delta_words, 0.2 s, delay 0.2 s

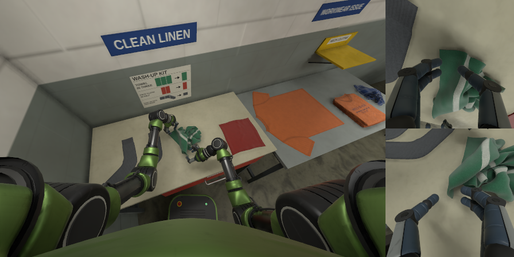R -19 819 315, -60 73 32, 49 2 87, 41, tips 0 -30 146, 12 29 146, -12 29 146. L -155 822 505, 0 100 -1, 75 1 66, 29, tips 0 24 145, 12 -23 146, -12 -23 146. Base. Camera 1746, 0 85 53, 100 0 0

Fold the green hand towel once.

R left 26 down 32 away 14 tipaway 1 ccw 1 tipleft 1 open 1t500500500i500500500m500499500 L left 1 down 32 away 1 tipaway 0 open 1t500500500i500499500m500499500 B500500500
